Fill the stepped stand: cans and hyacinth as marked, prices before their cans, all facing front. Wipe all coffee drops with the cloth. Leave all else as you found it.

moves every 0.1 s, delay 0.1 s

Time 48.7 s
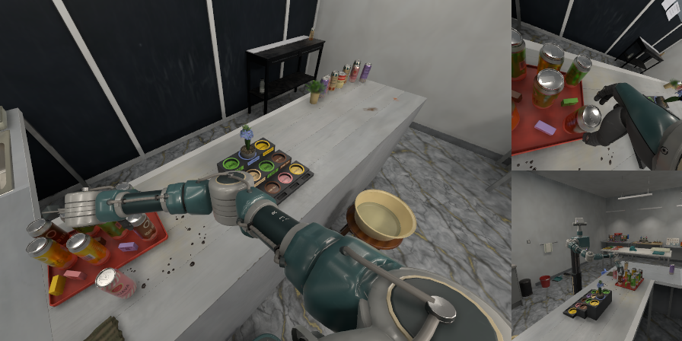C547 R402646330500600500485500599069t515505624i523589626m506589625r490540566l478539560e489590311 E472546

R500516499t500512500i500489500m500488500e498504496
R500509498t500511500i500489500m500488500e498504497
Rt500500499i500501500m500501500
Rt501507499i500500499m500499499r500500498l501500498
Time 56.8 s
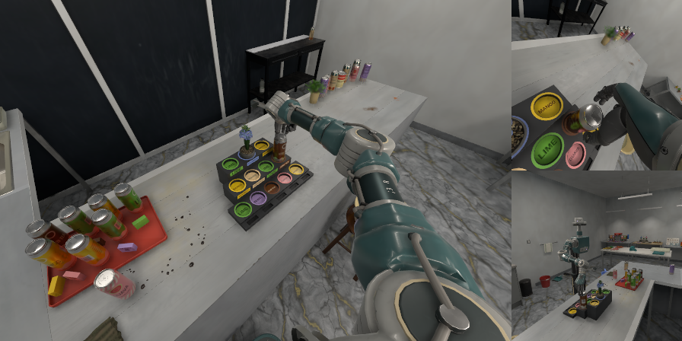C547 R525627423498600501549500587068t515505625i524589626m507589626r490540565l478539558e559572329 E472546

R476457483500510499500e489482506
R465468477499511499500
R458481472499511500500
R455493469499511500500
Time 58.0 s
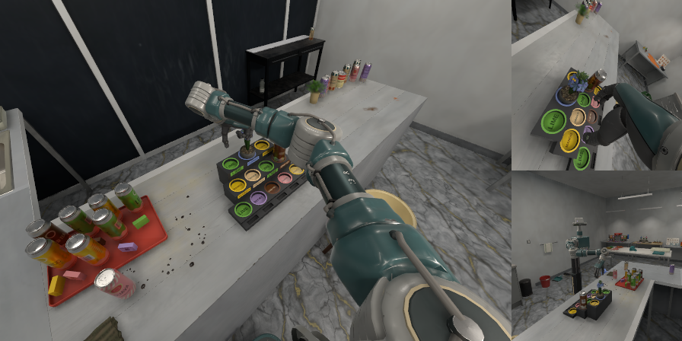C547 R478617390500600501583500556069t515505625i524589626m507589626r490541566l479540559e529571332 E472546

R482538487499509500500
R492535493499506500500
R498529496500503500500
R500518497
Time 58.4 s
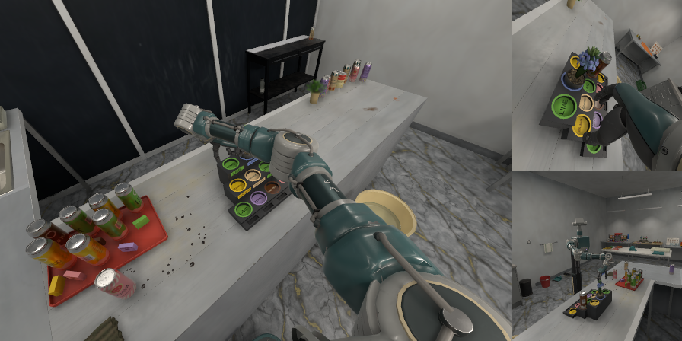C547 R474631387500600500588500548069t515505625i524589626m507589626r490541566l479540559e522579330 E472546

hold
hold
hold
B500501503
B500505514
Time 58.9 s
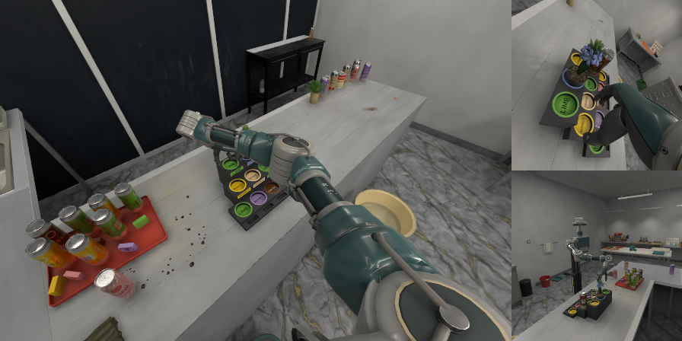C547 R473633387500600500588500548069t515505625i524589626m507589626r490541566l479540559e522580329 E472546

B501511529
R498499498 B502517546
B502522558
B502526568
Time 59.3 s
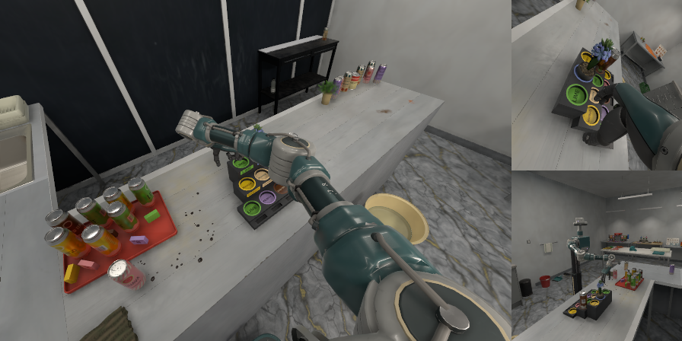C547 R473633387500600500588500548069t515505625i524589626m507589626r490541566l479540559e516579329 E472546

B502528574
B502528577
B501528576
B501526571
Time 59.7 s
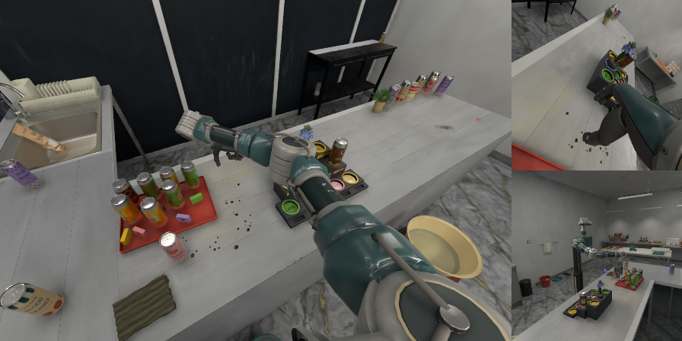C547 R473633387500600500588500548069t515505625i524589626m507589626r490541566l479540559e522579329 E472546

B501523563
B501519553
B501515539
B501509524
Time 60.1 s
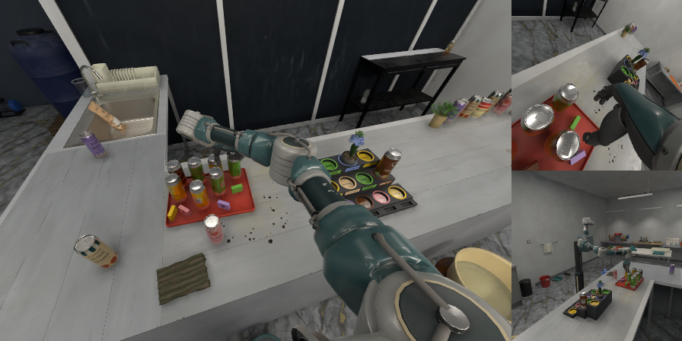C547 R474633387500600500588500548069t515505625i524589626m507589626r490541566l479540559e521580329 E472546

hold
hold
hold
hold
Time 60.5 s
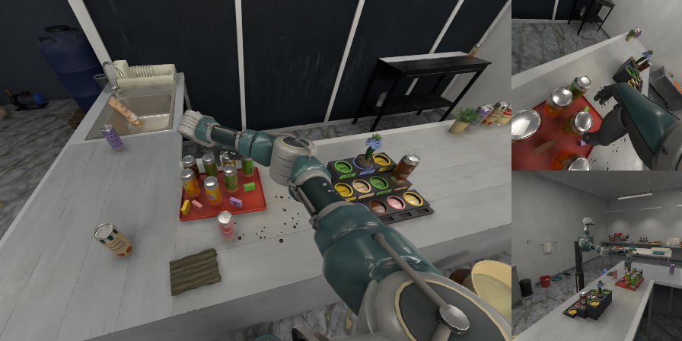C547 R474633387500600500588500548069t515505625i524589626m507589626r490541566l479540559e522580329 E472546

hold
hold
hold
hold
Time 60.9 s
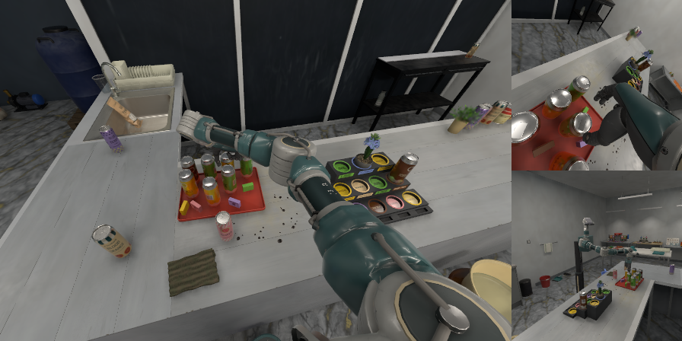C547 R473633387500600500588500548069t515505625i524589626m507589626r490541566l479540559e521580329 E472546

hold
R498505498500495500500
R495510498500489500500
R494513497500487500500
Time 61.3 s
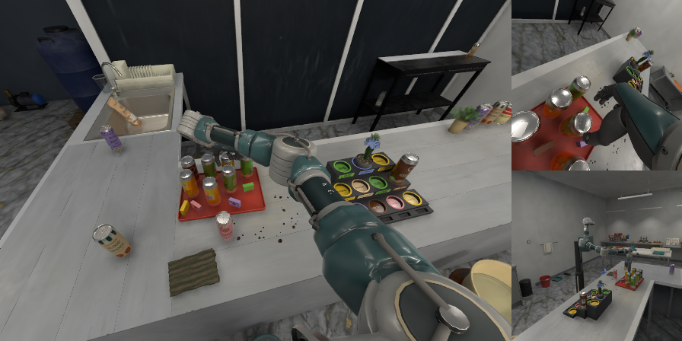C547 R473635387500600500586500552069t515505625i524589626m507589626r490541566l479540559e522581329 E472546

R495510498501489500500
R497506498501493500500
hold
hold
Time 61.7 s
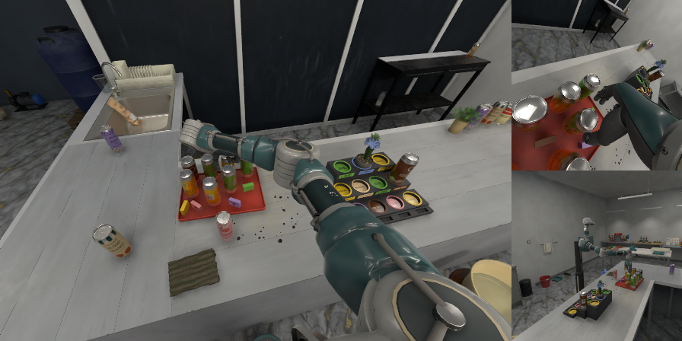C547 R471639387500600500578500562069t515505625i524589626m507589626r490541566l479540559e524582329 E472546

hold
hold
hold
R500500499
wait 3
R500507497
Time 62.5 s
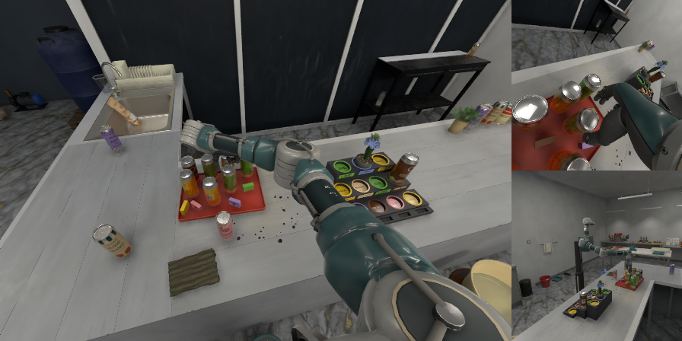C547 R471639387500600500578500563069t515505625i524589626m507589626r490541566l479540559e524582329 E472546

R501515496
R501523496
R501525497500500500500t500502500i500499500m500497500
R500523497t500508500i500494500m500492500
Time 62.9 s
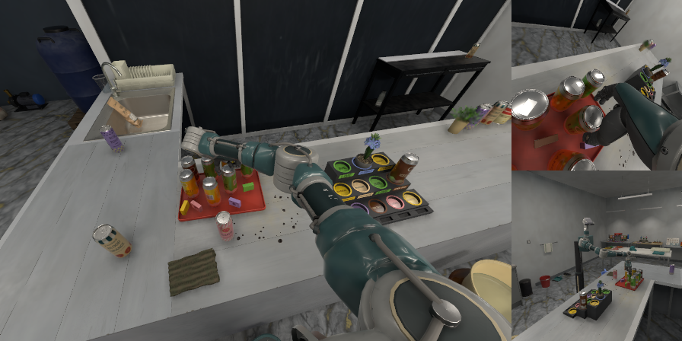C547 R472647386500600500578500563069t515505625i524589626m507589626r490541566l479540559e523586328 E472546

R500516498t500511500i500490500m500488500
R500509498t500511500i500490500m500488500
Rt500497500i500490500m500495500
Rt500503499i500500499m500499499
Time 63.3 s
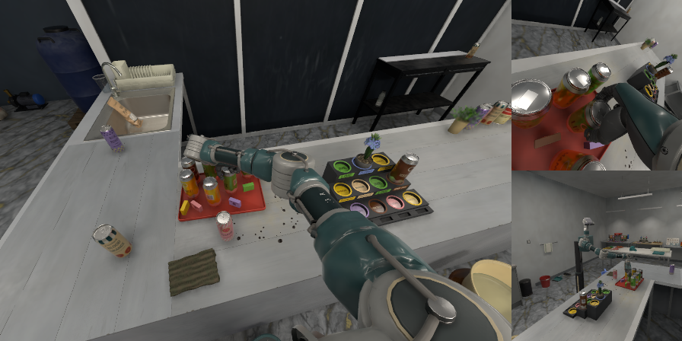C547 R472652386500600500578500563053t515511625i524579626m507579626r490541566l479540559e523588327 E472546

Rt501514498i499498499m500495498r500500498l500500498
Rt502524497i499496499m500493498r500500497
Ri499492499m500491498r500500497l501500497
R500498498t501523497i499489499m499488498r500500497
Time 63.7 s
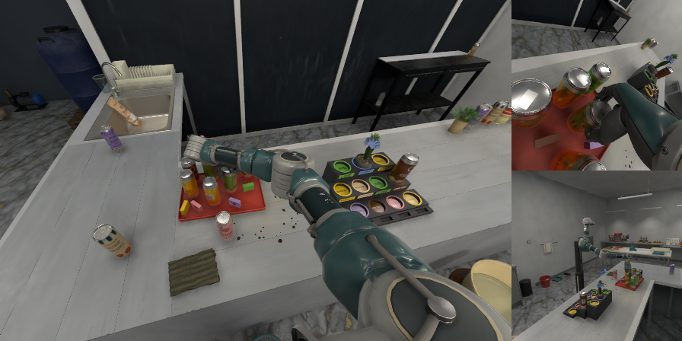C547 R472652386500600500578500563051t515514624i524580625m507579625r490541563l479540557e523588327 E472546

R500488499t501522496m499487497r500500497l501501498
R500475499r500500497l500500498e503487505
R499460499r500500497l500500498e505480508
R500450498
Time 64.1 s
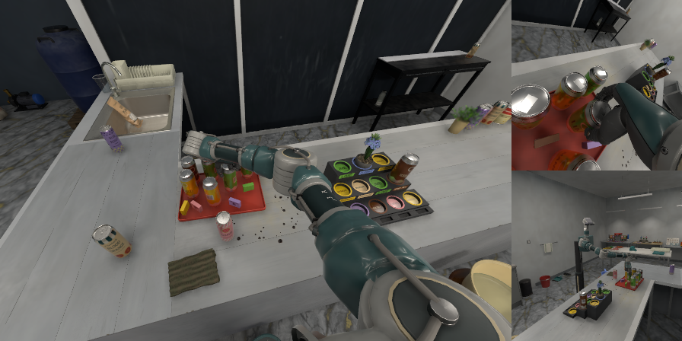C547 R472644386500600500578500563051t515514624i524580625m506579625r490540559l479540554e525584328 E472546

R499445497r500501497l500501498
R500444498
R499449498
R499455499t500522496r499501499l500501499
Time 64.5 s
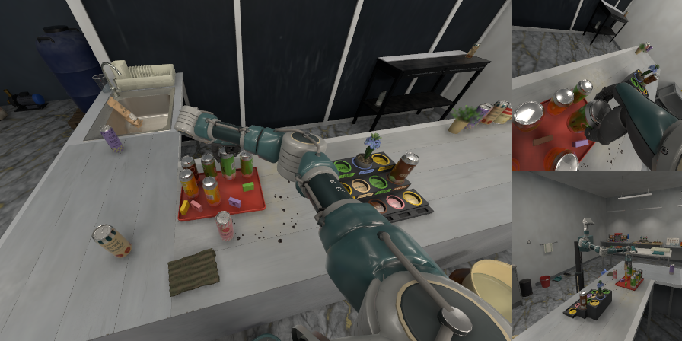C547 R472622386500600500578500563051t515514624i524580625m506579625r490541557l479541552e527575331 E472546

R499466498e498481503
R500475498
R500485498
R500494498
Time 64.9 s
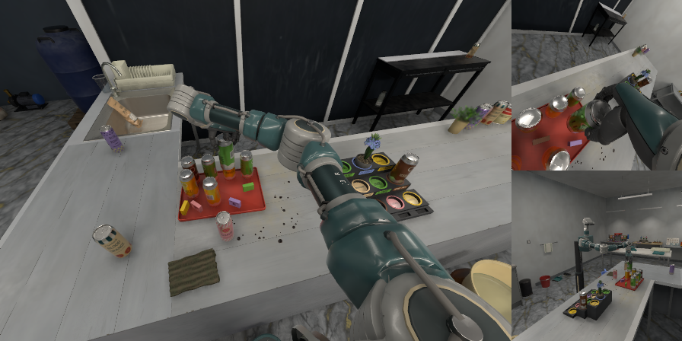C547 R472612386500600500578500563050t515514624i524580625m506579625r490542556l478542551e527570332 E472546

hold
hold
hold
hold
B499497500
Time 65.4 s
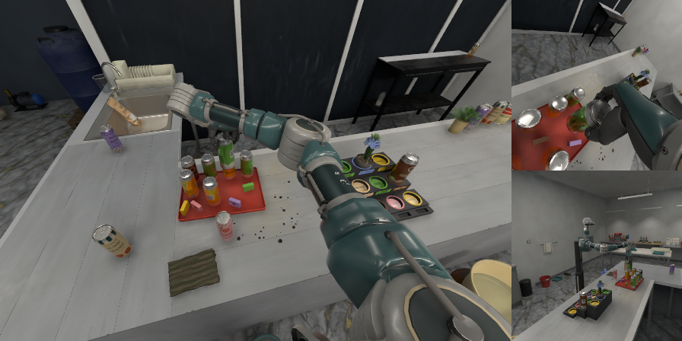C547 R472612386500600500578500563050t515514624i524580625m506579625r490542556l478542551e527570332 E472546

B498492500
B496485500
B495478500
B493472499
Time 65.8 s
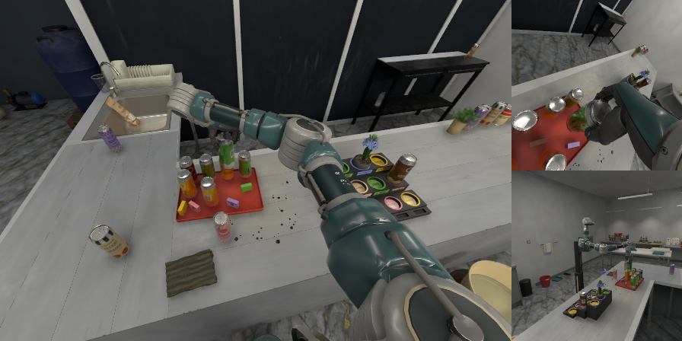C547 R473612386500600500578500563050t515514624i524580625m506579625r490542556l478542551e528570332 E472546

B492467499
B490462499
B489458500
B488454500
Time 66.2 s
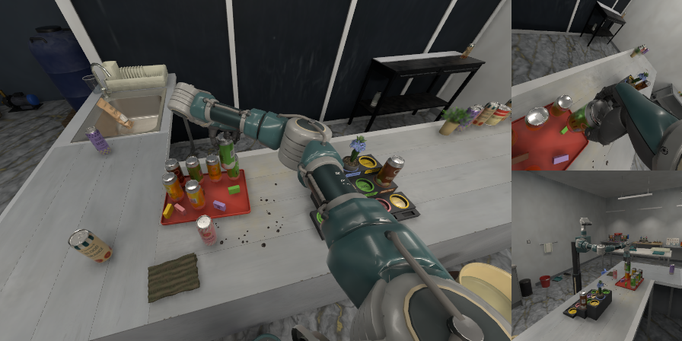C547 R472612386500600500578500563050t515514624i524580625m506579625r490542556l478542551e528570332 E472546

B488451500
B487448499
B487446499
B486445499
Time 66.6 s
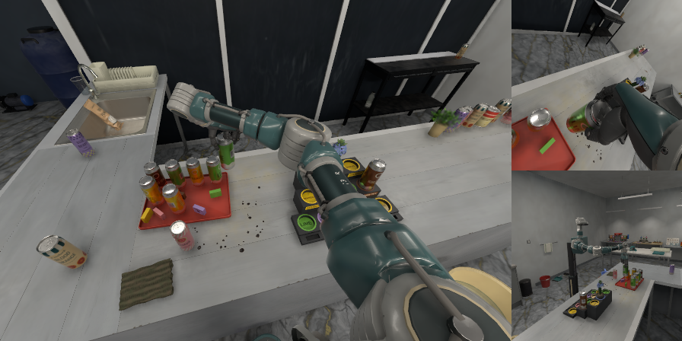C547 R472612386500600500578500563050t515514624i524580625m506579625r490542556l478542551e524570331 E472546

B486444500
B486445500
B486446500
B487447499
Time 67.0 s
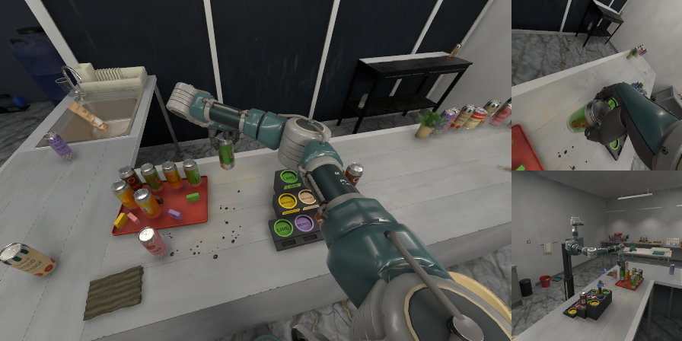C547 R472612386500600500578500563050t515514624i524580625m506579625r490542556l478542551e526570332 E472546

B487449499
B488453499
B489457500
B490461500
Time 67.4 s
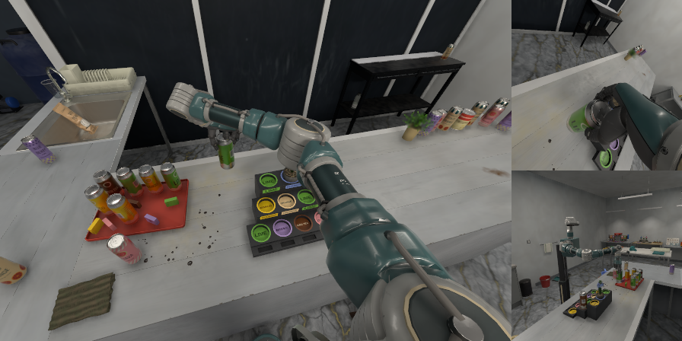C547 R472612386500600500578500563050t515514624i524580625m506579625r490542556l478542551e526570332 E472546

B492465500
B493471500
B494477500
B495483500
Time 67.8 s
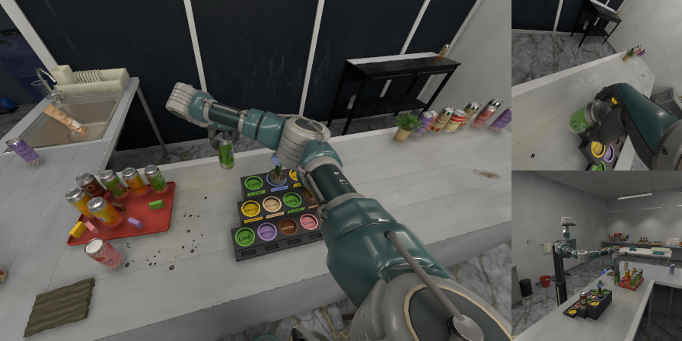C547 R471612386500600500578500563050t515514624i524580625m506579625r490542556l478542551e524570331 E472546

B497489500
B499495500
hold
hold
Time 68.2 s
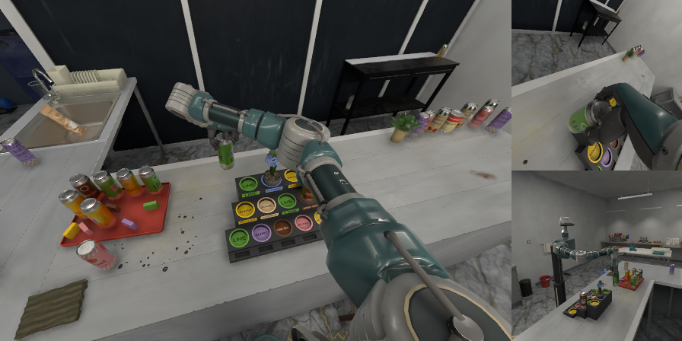C547 R471612386500600500578500563050t515514624i524580625m506579625r490542556l478542551e526570332 E472546

hold
Rt499522496m501487497r500501499
hold
hold
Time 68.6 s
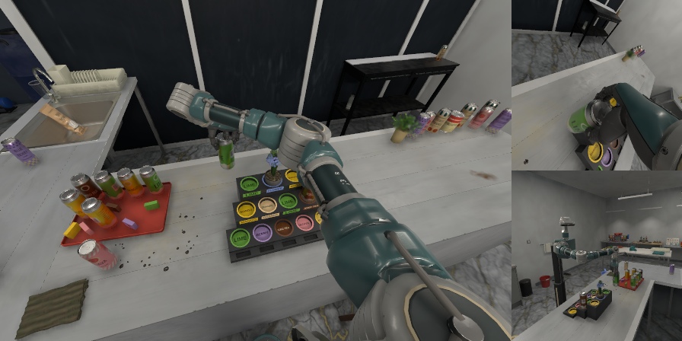C547 R472612386500600500578500563051t513514624i524580625m507579625r490543556l478542551e527570332 E472546

hold
hold
R506495488500495500500t502522497
R512492477500490500500e531492503
R520488467500486500500e546479503
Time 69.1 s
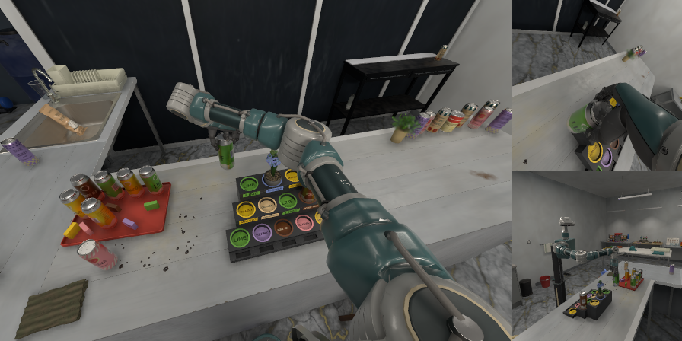C547 R473612385500600500577500564051t513513624i524580625m507579626r490543556l478542551e529570332 E472546

R524486461500484500500t503523496i498490499e549470501
R528486459500482500500e552469497
R530487460500481500500e554479492
R533486463499480500500e555488487
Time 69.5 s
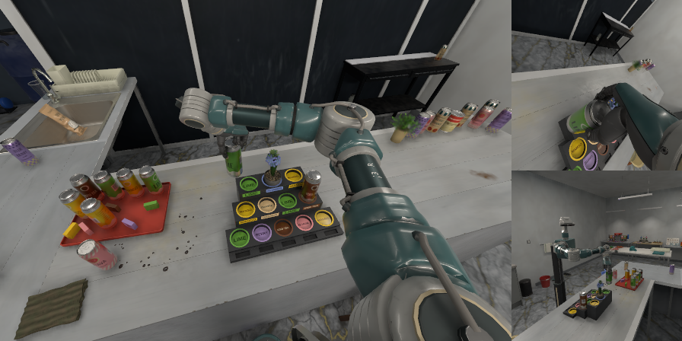C547 R482607371500600501561499580051t514513624i524579626m507578625r490543556l478542551e548560333 E472546

R537485467499480500500e555494483
R541484475499481500500
R545485482500481500500
R547486492500481500500
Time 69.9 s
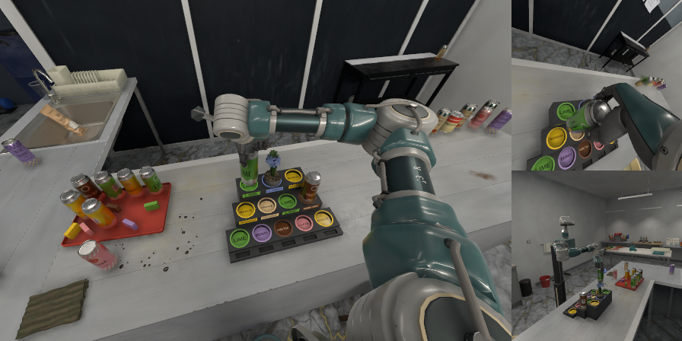C547 R500603358500600500533500594051t514513624i523579626m507578625r490543556l478542551e578557324 E472546

R548487501500481499500
R548491508500481499500
R546498510500481500500
R540514508500481500500
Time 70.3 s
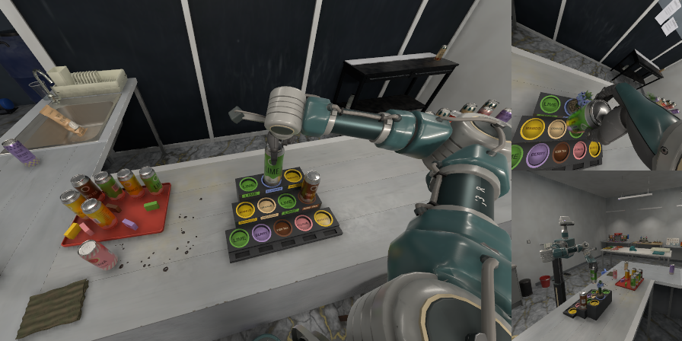C547 R519599360500600500507500600051t514513624i523579626m507578625r490543556l478542551e599557307 E472546

R531529506500481500500
R518542503500480499500
R507547501501481500500
R500546499501483500500
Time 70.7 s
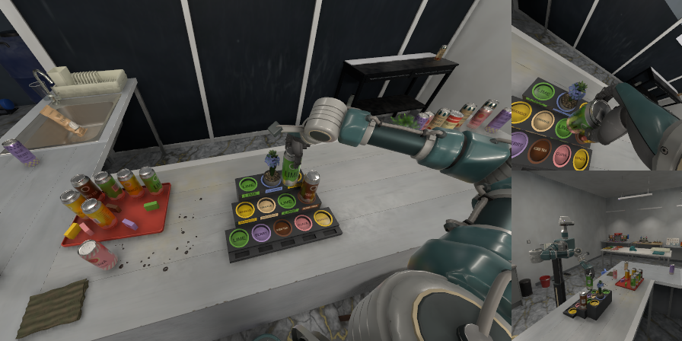C547 R530612363500600499479501598051t514513624i523580626m507578625r490543556l478542551e607559296 E472546

R499542498501486500500
R499533498500491500500
R500524498
R499511498
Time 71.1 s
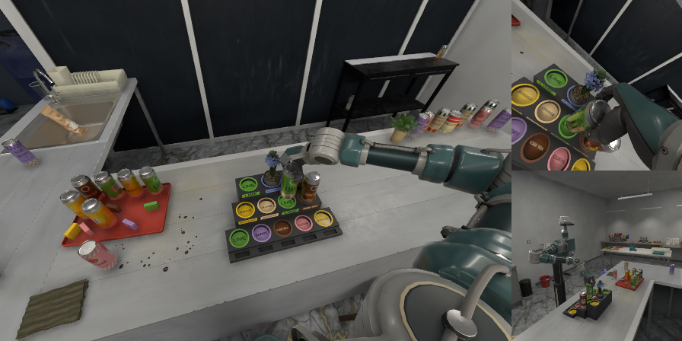C547 R530629363500600500463500593051t514513624i523580626m507578625r490543556l478542551e607560296 E472546

hold
hold
hold
hold
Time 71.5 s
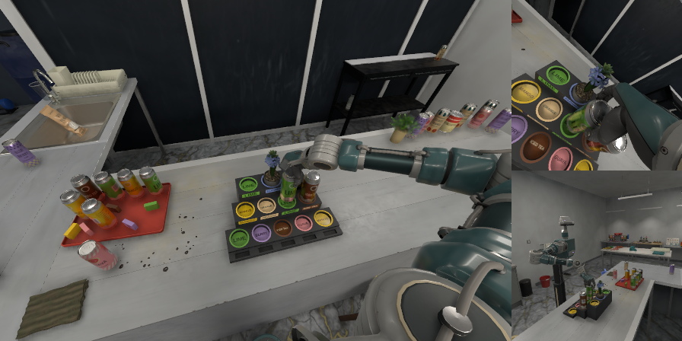C547 R530631363500600500463500593051t514513624i523580626m507578625r490543556l478542551e607560296 E472546

hold
hold
R499498499
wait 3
R500501496501500501500
R502504495
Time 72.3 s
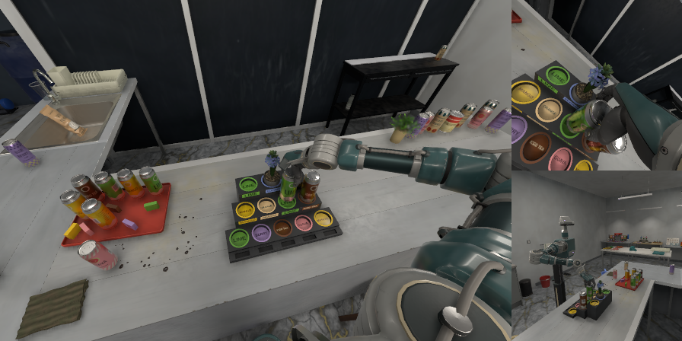C547 R530631363500600500463500593051t514513624i523580626m507578625r490543556l478542551e607560296 E472546

R502509495t503523496
R501511497
R500512498
R499511499
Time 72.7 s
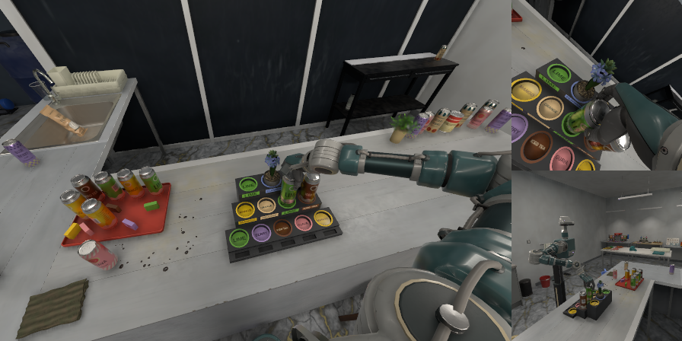C547 R531635362499600500463499593051t516513625i523580626m507578625r490543556l478542551e607561297 E472546

R499508498
R499505498
R500502498
hold
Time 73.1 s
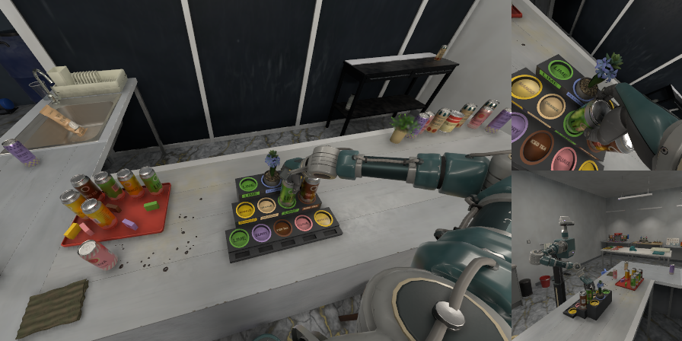C547 R531639362499600500463499593051t516513625i523580626m507578625r490543556l478542551e607561297 E472546

hold
Rt500523496
R499499498t500518497i499492499m500491498
Rt500506500i500497500m500497500
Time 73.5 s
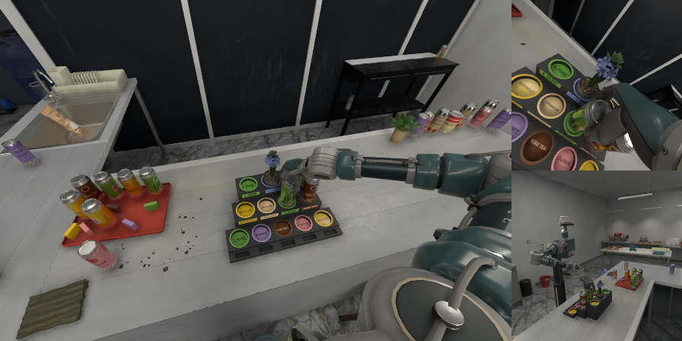C547 R531639362499600500463499593051t516513625i523580626m507578625r490543556l478542551e607561297 E472546

Rt500499500i500501500m500501500
Ri500501500m500501500
Rt500499500i500502500m500502500
Rt501498500i500503500m500502500
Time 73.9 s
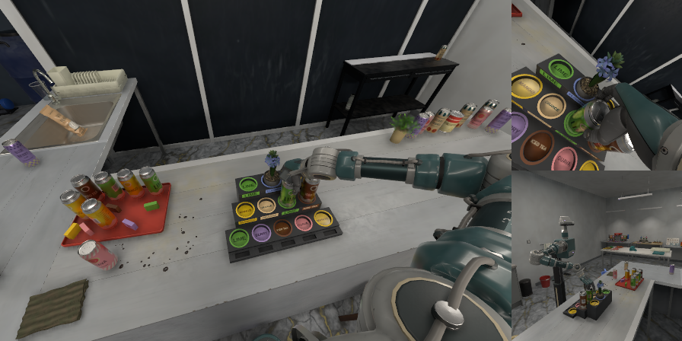C547 R531639362499600500463499593055t515511625i524581626m507580626r490543556l478542551e607561297 E472546

Rt501496500i500505500m500506500r500499501l500499501
Rt500497500i500503500r500499502l500500503
Rt499499500m500503500r500498506l501498505
Rr500499504l500499503
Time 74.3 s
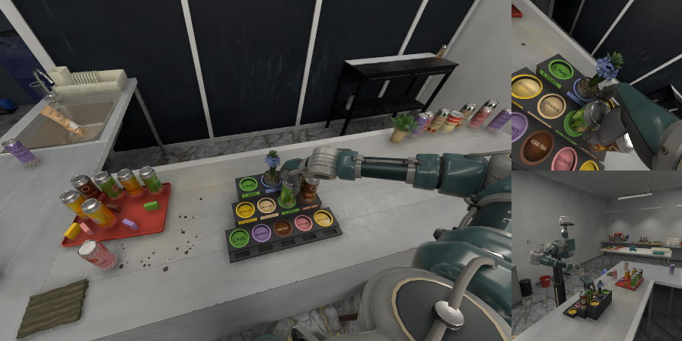C547 R531639362499600500463499593063t516507625i524585626m507586626r490542558l478541553e607561297 E472546

R500497499t499499500i500502500m500502500l501498503
R500487499r500500502l501499503
R499474498499501500500
R497460495499504500500r500500502
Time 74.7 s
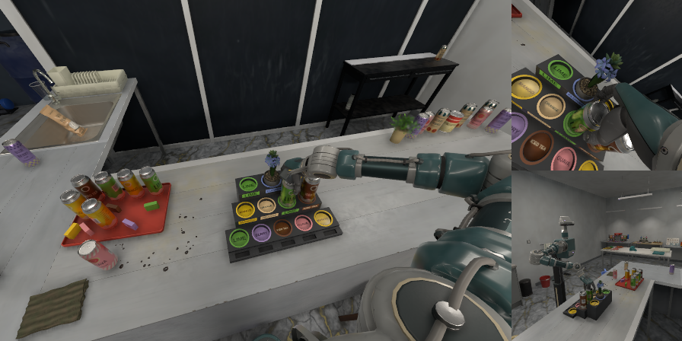C547 R531637362499600500463499593065t515507625i524587626m507587626r490541562l479539557e607561297 E472546

R493454491500507500500t500502500i500498500m499497500r500500504l500500502
R483461480500509500500t500507500i500493500m499491500
R472475469500510500500t500511500i500489500m500488500r500500502
R463495464500511499500t500510500i500489500m500487500
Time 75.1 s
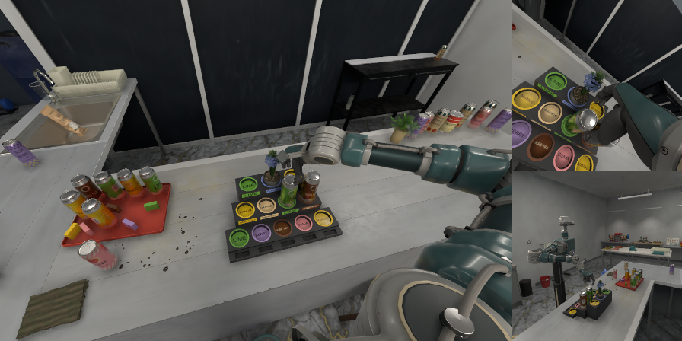C547 R526620357499600500473500596056t515511625i524582626m506581626r490540566l478539560e607559297 E472546

R459511465500512499500t500510500i500489500m500494500
R455521472500512500500t500508500i500494500m500494500e465511542
R452525482500512500500t500503500i500496500
R450525492500511500500i500498499m500498499
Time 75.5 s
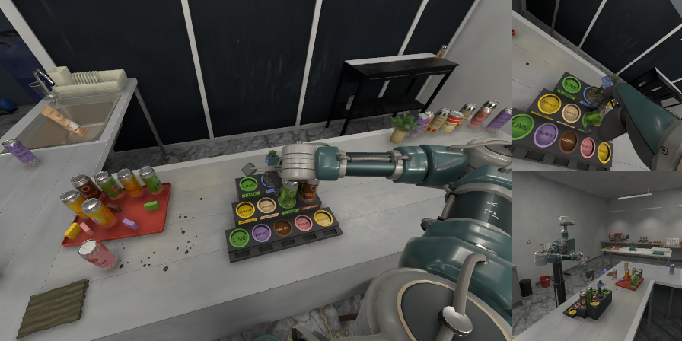C547 R510624345499600500489499599033t515523625i524570626m506571626r490540566l478539560e592563313 E472546

R449527498499511500500t500505499i500496499m500496499r500500499l500500499
R450527504500512500500t500502500i500499500m500499500r500499500
R450526507500512500500r500499500l501500500
R450525510500511500500m500501500r500500501e440520520
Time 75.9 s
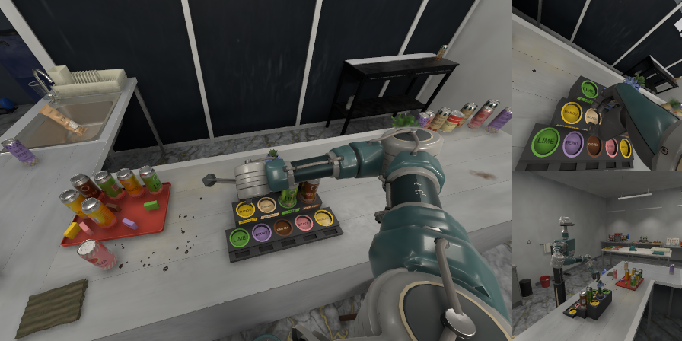C547 R493633344500600500504500600027t515525624i524567625m506568625r490540566l478539559e574570325 E472546

R451525513500511500500i500501500e441516515
R452525514500512500500
R452525514500512500500
R452525514501511500500
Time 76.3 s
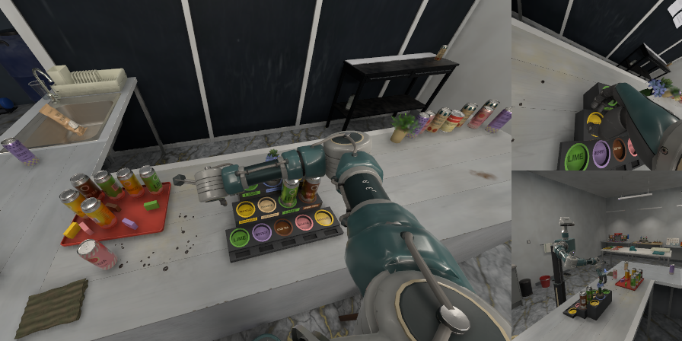C547 R470645350500600499522501597029t515524625i524569625m506569625r490540567l479539560e543580331 E472546

R452524514501511500500
R456522512501510500500
R461520511501508501500
R470516509501505501500
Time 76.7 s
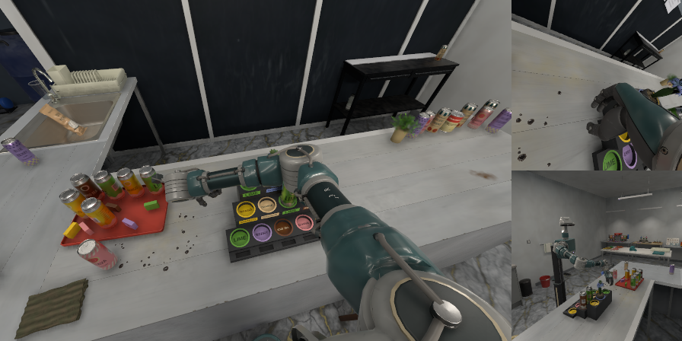C547 R452655355501600500537500593029t515524625i524569625m506569625r490540567l479539560e521587327 E472546

R478511507e473503492
R489505503
hold
hold
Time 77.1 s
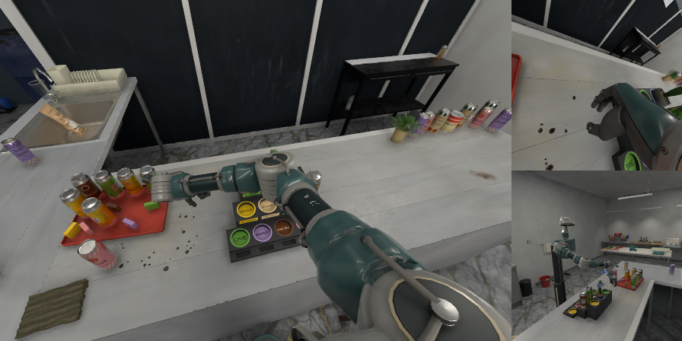C547 R444659358500600500540500592029t515524625i524569625m506569625r490540567l479539560e515588325 E472546

hold
B500501500
B502506500
B504516500
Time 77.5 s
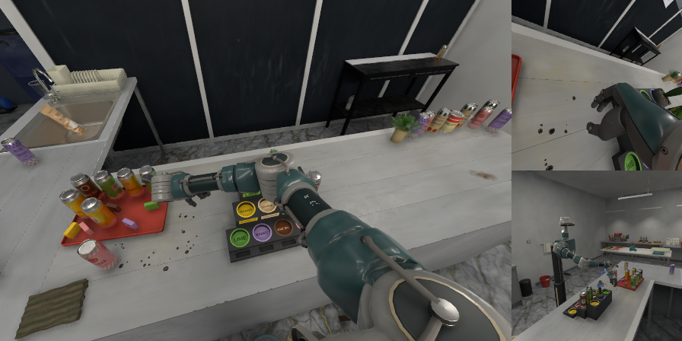C547 R444659358500600500540500592029t515524625i524569625m506569625r490540567l479539560e514588325 E472546

B508529500
B510541501
B513551501
B514558501
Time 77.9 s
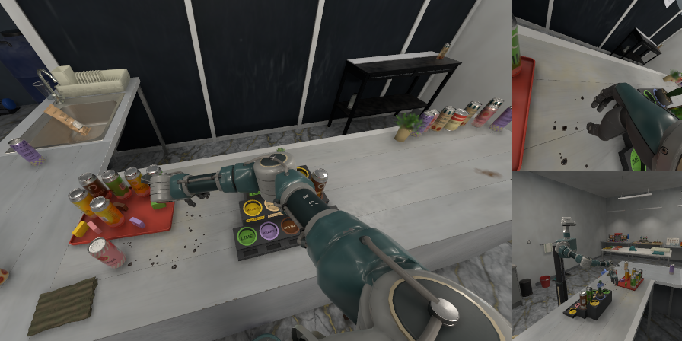C547 R443659357500600500539500592029t515524625i524569625m506569625r490540567l479539560e509588323 E472546

R500499499 B516562501
B516563501
B516561501
B515557500
